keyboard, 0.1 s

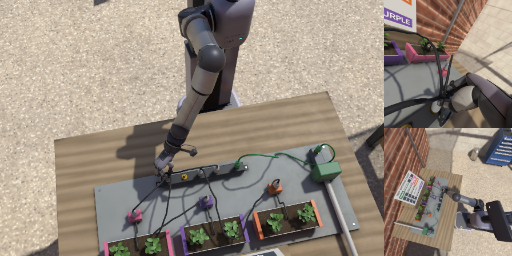R -101 1341 460, 12 93 -34, -83 -10 -55, 5, tips 12 29 105, 21 46 107, 5 47 106, -8 34 53. Base. Camera 2263, 0 90 44, 100 0 0

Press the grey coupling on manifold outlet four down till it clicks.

> a1 f1 w1 x5
